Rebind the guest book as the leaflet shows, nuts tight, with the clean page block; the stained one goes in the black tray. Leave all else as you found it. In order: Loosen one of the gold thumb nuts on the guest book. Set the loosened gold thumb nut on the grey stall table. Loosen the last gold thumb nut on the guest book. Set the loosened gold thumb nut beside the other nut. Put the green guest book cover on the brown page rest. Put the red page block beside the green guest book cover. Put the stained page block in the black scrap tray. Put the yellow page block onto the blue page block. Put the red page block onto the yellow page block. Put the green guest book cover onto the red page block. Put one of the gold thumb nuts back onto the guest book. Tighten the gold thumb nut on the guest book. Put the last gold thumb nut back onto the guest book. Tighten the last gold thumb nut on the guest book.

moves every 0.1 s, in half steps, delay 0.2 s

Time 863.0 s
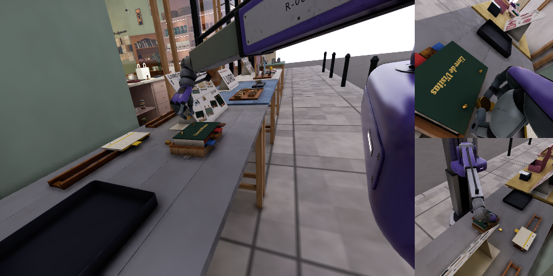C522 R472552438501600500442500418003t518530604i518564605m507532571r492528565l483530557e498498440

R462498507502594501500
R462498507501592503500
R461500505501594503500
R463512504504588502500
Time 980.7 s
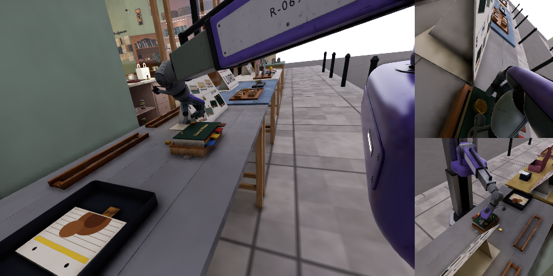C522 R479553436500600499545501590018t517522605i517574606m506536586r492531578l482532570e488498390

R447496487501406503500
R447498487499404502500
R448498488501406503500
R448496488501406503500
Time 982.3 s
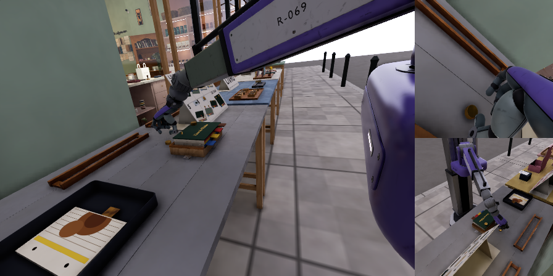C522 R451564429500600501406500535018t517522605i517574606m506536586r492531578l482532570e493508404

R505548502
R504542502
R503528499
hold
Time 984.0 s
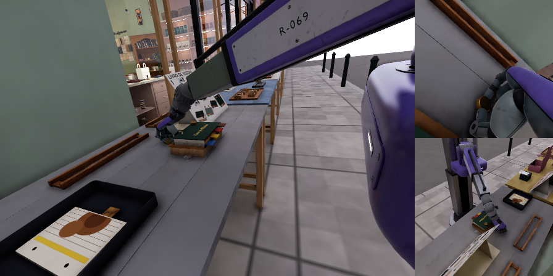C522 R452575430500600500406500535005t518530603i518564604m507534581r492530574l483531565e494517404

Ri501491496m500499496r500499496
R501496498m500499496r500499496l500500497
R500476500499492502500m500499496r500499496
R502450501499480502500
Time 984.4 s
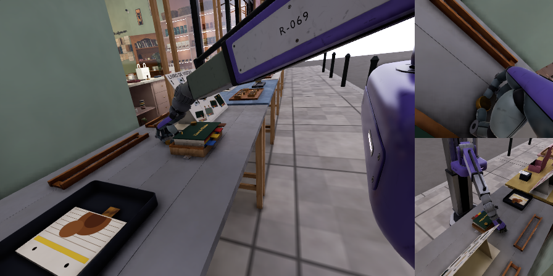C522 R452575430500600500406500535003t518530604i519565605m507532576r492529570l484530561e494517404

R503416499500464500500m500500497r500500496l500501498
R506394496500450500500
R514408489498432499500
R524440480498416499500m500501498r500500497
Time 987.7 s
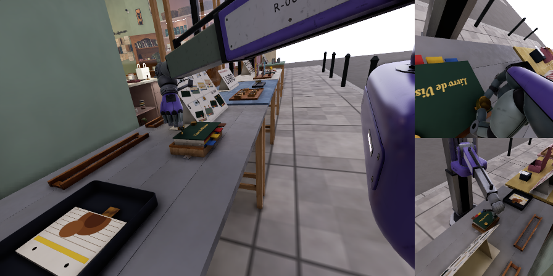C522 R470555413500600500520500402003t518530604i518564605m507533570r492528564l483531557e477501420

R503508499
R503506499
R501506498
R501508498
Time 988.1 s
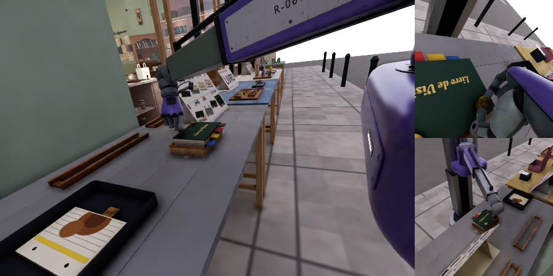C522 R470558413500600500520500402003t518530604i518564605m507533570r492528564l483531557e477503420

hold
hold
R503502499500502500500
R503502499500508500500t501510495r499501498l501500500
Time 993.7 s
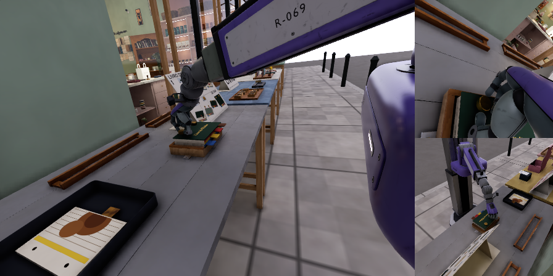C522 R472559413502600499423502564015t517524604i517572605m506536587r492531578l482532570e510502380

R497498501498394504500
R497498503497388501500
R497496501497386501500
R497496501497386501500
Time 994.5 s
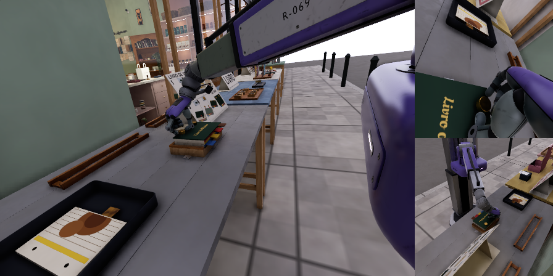C522 R471559414500600501431501427015t517524604i517572605m506536587r492531578l482532570e500503415

hold
hold
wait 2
R500498500
hold
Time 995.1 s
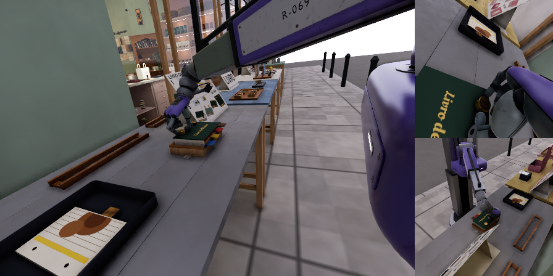C522 R470559414500600499434500425015t517524604i517572605m506536587r492531578l482532570e499503416

hold
R501502498t500501500
R501504498502502501500t500504500i500496500
R501502498502504501500t500508500i500493500
R503498499500506500500t500504500i500495500
R503498499500508500500t500502500i500495500
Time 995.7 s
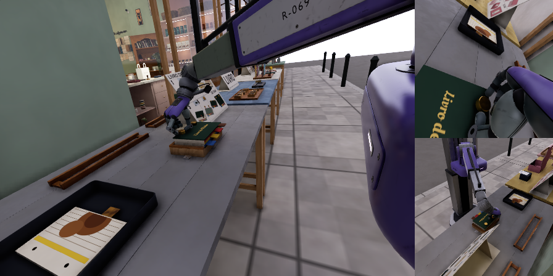C522 R470559414500600500433500426012t517526604i517570605m506536587r492531578l482532570e499504416

R503498499500518500500t500497499i500499499
R503498499500554500500t501501499i501495498m500500498r500500498l501500499
R502500501500592500500t501506497i502492496m500498496r500499496l501499497
R504498500500610500500t501509497i502490495m500498496l502499496
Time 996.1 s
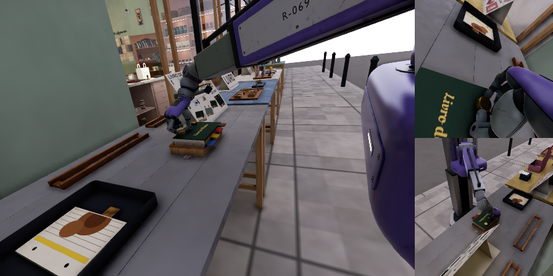C522 R470559414500600500425500434009t517527604i518566605m506536587r492531578l482532570e503504412

R504498500502612501500m500498496r500499496l502499496
R505498498502614501500t502511496i502489495m500498496r500499496l502500496
R505498498502610501500m500498496r500499496l501499496
R503498497502604501500m500499496r500499496l501499496
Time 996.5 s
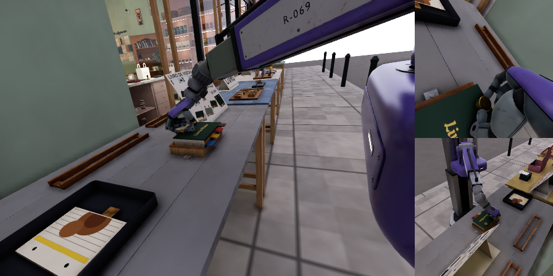C522 R471559414501600499400501508005t517529604i519564604m506534582r492530575l483531566e512503393

R502500496503596499500m500499496r500499496l501499496
R502500496503590499500m500499496r500499496
R500500496504588500500m500499496r500499496
R500500496504592500500m500499496r500499496l500501499
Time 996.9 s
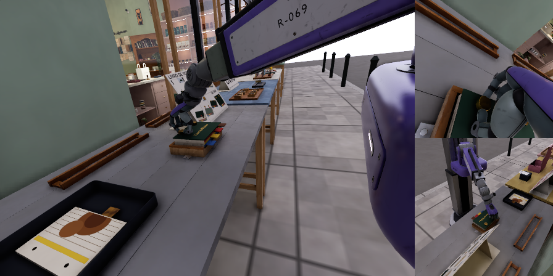C522 R472559414501600498433502574003t516530604i520564605m506532577r492529570l484530561e507502377

R499500497503600499500
R501500498503610499500m500500497r500500496l500501499
R499498497503614499500
R498500499502612496500
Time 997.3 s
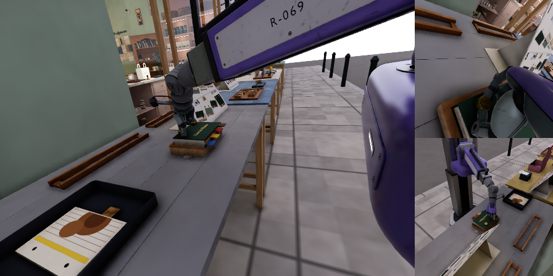C522 R472559413499600498497502600003t516530604i520564605m507531573r492528567l484530558e492503370

R498500499500612496500t503509495m500501498r500500497l500501499
R498500499499614497500
R497500501499612497500
R497500501499616497500
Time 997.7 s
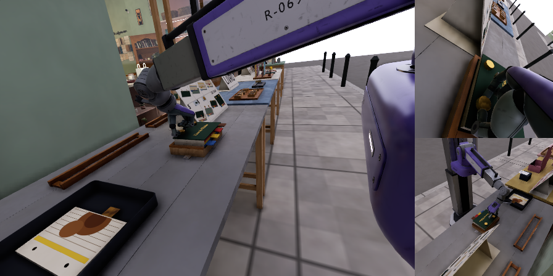C522 R471559412499600500572501570003t517530604i520564605m507532570r492528565l483531557e472503377

R497500501499614497500
R499498502497604497500
R501498503496566498500
R501498503498526499500
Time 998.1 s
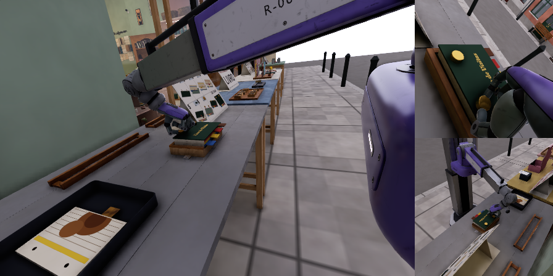C522 R471559412499600501600501494003t517530604i520564605m507532570r492528564l483531556e462504396

hold
hold
R502498501498498499500t502507497i500491496
R502498501498496499500t501503499i500497499
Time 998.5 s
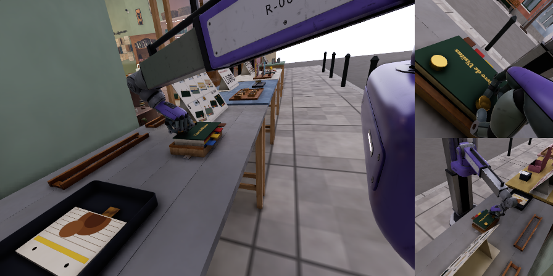C522 R471559412500600500597500474003t517530604i519564605m507532570r492528564l483531556e461504399

R502496501500492500500t500499500i501500500r500499500
R502496501500482500500i501501500r500500501
R504496500500446500500t500499500r500501500
R504496500500408500500t500499500i500500499r500501500
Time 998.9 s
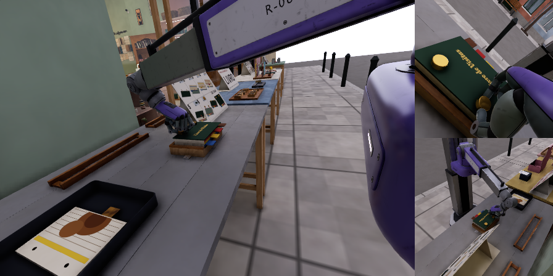C522 R471559412500600500598500479005t517529605i519566606m507532570r492528564l483531556e461504398

R504496500500392500500t500496500i500503500m500500501
R504498500502388501500t499493501i499506500m500501506r500500503l500500502
R504498500502386501500t500496500i498506500m500501511r499501507l499500508
R504498500502386501500t500499499i498503499m500502511r499501506l499500510
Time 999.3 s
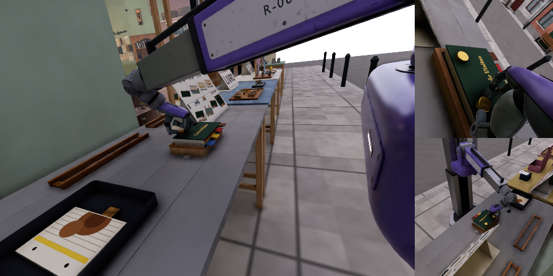C522 R471559413500600499590500543009t517526605i519568606m507532570r493529565l483531556e469503380

R504498502501386503500m500503510l500500506
R504498502501388503500i499499500m500503507r500501503l500500506
R504496502501388503500r500501503
R502498501501390503500r500501503l500501506
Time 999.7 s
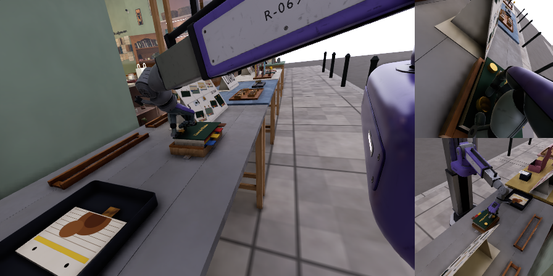C522 R471559413501600498529501596015t517524604i517572605m507535583r492530572l482531565e488502370

R502498501500398504500r499501503l500501502
R501498503500406504500m500500501r499501503l500501502
R502496505500410504500l500501502
R500498504501410503500r500500501
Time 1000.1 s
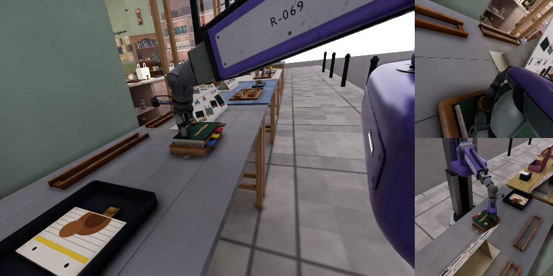C522 R471559413501600499453502588015t517524604i517572606m507536586r491531577l482532569e505502374

R499498502500410504500
R499498502498400504500
R499496502498392504500
R497496501497386503500
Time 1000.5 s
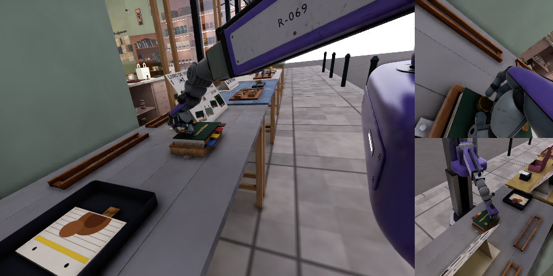C522 R471559414501600500408501540015t517524604i517572606m507536587r491531579l481532571e512502388

R497498501497386501500
R497498501497386501500
R498498499497392501500
R500496500496430500500
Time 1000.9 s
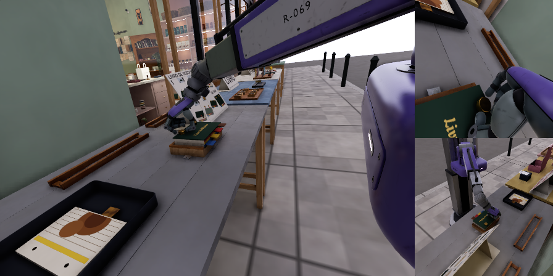C522 R471559414501600501409501458015t517524604i517572606m507536587r491531579l481532571e505503409

R500496500496472500500
hold
hold
R501502498500502500500t500501500i500498500
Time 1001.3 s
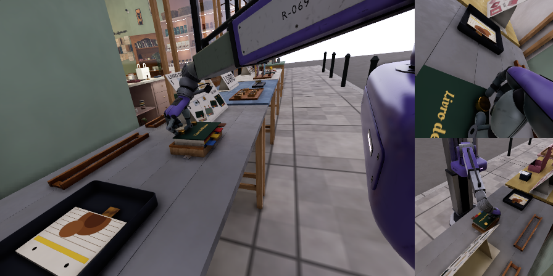C522 R470559414499600500434500425015t517524604i517572606m507536587r491531579l481532571e499504416

R501504498t500505500i501495500
R501502498500504500500
R501498498500506500500i501495499
R503498499500508500500t500499500i500495499
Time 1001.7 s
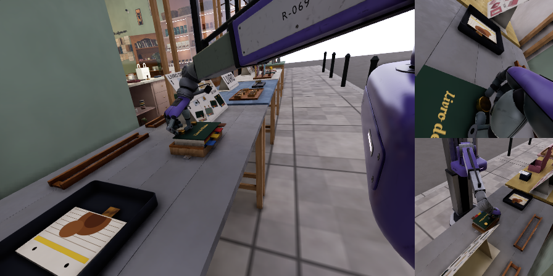C522 R470559413500600500434500425011t517526604i518569606m507536587r491531579l481532571e499504416

R502498501500518500500t500497500i500497499
R502498501500554500500t500501499i500497499m500500499r500500498l501500499
R503498499500592500500t500506498i501494497m500499496r500499496l502499497
R504498500500610500500t501510496i502491495m500498496l502499496
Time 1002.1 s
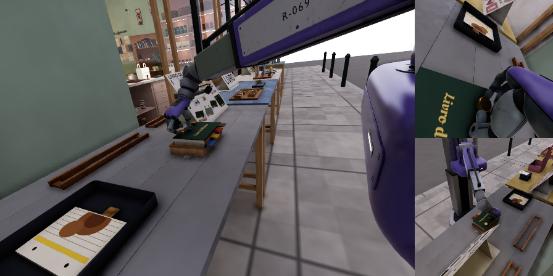C522 R470559414500600500425500434009t517526604i518565605m507536587r491531579l481532571e503504412

R504498500502612501500m500498496r500499496l502499496
R505498498502614501500t502511496i502489495m500498496r500499496l502499496
R505498498502612501500m500498496r500499496l501499496
R503498497503604499500m500499496r500499496l501499496
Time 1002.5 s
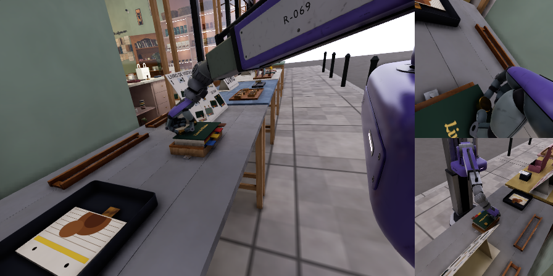C522 R471560414501600499400501508005t517529604i519564604m507534582r491530575l483531566e512503393

R502500496503596499500m500499496r500499496l501500496
R502500496502592501500m500499496r500499496l501500497
R502500496503590499500m500499496r500499496l501500498
R502500496503592499500m500499496r500499496l500500498
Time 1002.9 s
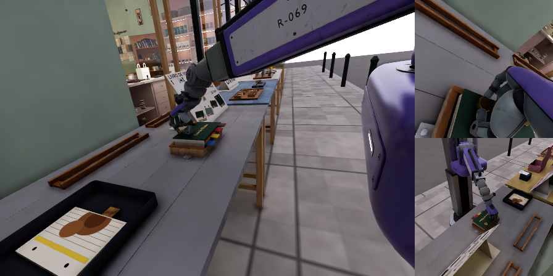C522 R471560414500600498433502574004t518530604i518564605m507533577r492529570l484530561e507502376

R502498496503600499500
R499498497503608497500m500500497r500500496l500501499
R499498497503614497500
R499500497503614497500
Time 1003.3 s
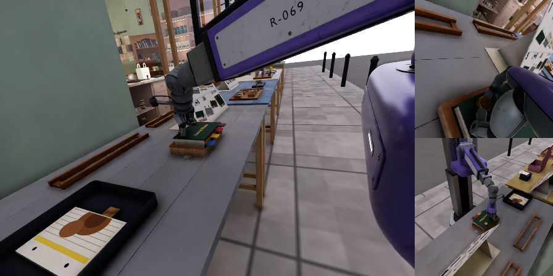C522 R472559413499600498497502600003t518530604i518564605m507532573r492528567l483530558e492503370

R498500499502612496500m500501498r500500497l500501500
R498498499499612497500
R498498499499616497500
R498500499499616497500
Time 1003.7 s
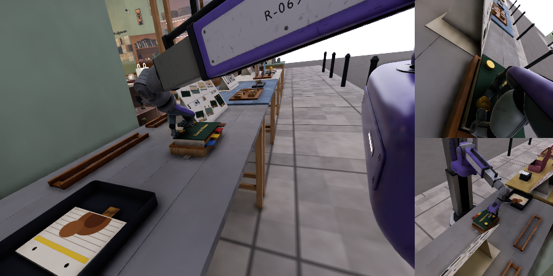C522 R471560412499600500572501570003t518530604i518564605m507532571r492528565l483531557e472504377

R497500501497612497500
R497498501496606498500
R499498502498566499500
R502498501498526499500
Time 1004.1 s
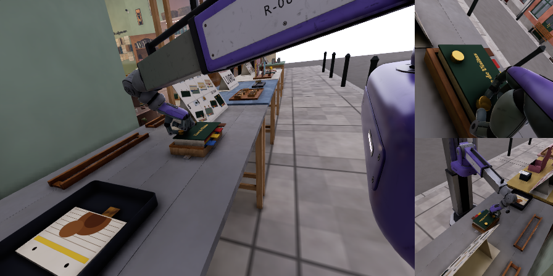C522 R471560412499600501600501494004t518530604i518564605m507533570r492528564l483531557e462504396

hold
hold
hold
hold
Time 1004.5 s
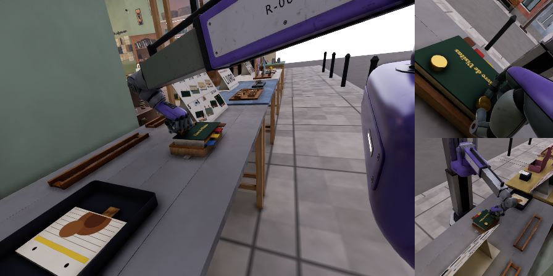C522 R471560412500600500596500474004t518530604i518564605m507533570r492528564l483531557e462504399

hold
hold
Rt499509495i502488494
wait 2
R503498499500498500500t500505498i501494497r500500499
R503498499500496500500t501500500i501500500r499500500
R503496499500492500500t500499500i500501500r499500500
R503496499500482500500t500499500r500500499
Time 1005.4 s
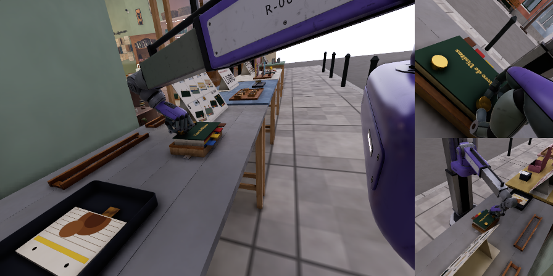C522 R471559412500600500597500475004t518530605i518565605m507533570r492528564l483531557e462504399

R504496500500446500500t500499500i500501500r501500500
R504496500500408500500t500498500i500501500
R504496500500390500500t499494501i499505500m500500501
R504498500502386501500t498494499i499506500m500501508r499501506l500500506
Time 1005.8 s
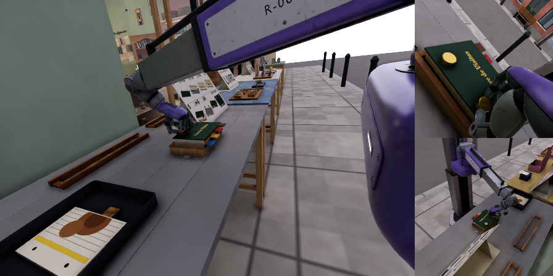C522 R471559412500600499599501513007t519528605i518566606m507533570r492528565l483531557e463504390

R504498500502386501500t499497499i499504500m500502509l500500509
R504496502502386501500m500502509l500500506
R504498502502386501500t500501500m499503508r499502505l500501507
R504498502503388503500t500501500m499502507r500502505l500501506
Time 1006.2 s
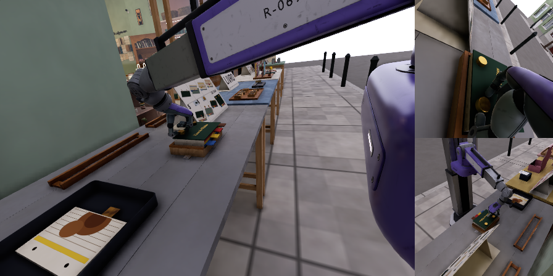C522 R472559413501600498557501582015t517523604i517572606m507534578r492529571l482531563e478503373

R502498501501390503500m500501503r500501503
R502498501501392503500m500501502r500501503l500501504
R501498503500398504500m500501502
R503496503500406504500
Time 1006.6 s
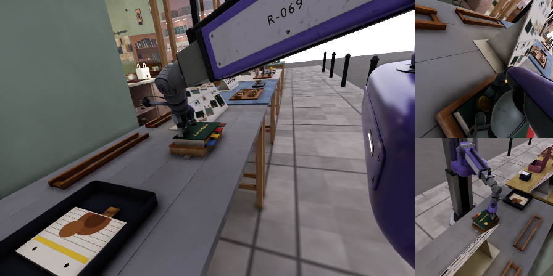C522 R472559413502600499478502598015t517524604i517572606m506536584r492531577l482532569e498502371

R503496503500410504500m500500502
R500498504500410504500
R498496504500408504500
R498496504499400502500
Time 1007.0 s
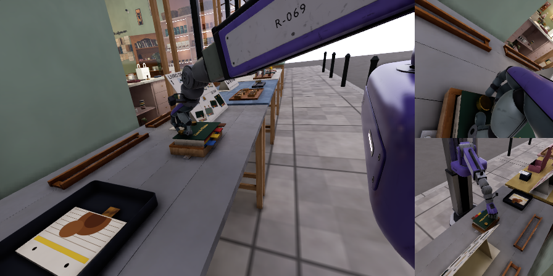C522 R472559413501600500421501562015t517524604i517572606m506536586r491532578l482532570e510502380

R497498501499390502500
R497498501497388503500
R497496501497388503500
R497496501497388501500
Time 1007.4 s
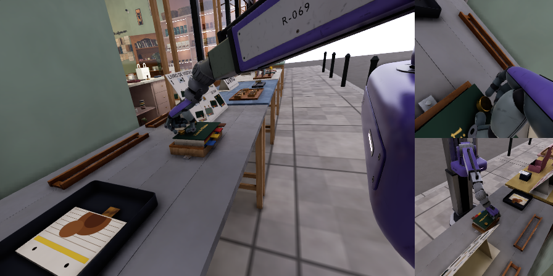C522 R471559413501600501401501489015t517524604i517572606m506536586r491532578l482532570e511503399

R498498499497392501500
R500498500496428500500
hold
R500496500498494499500
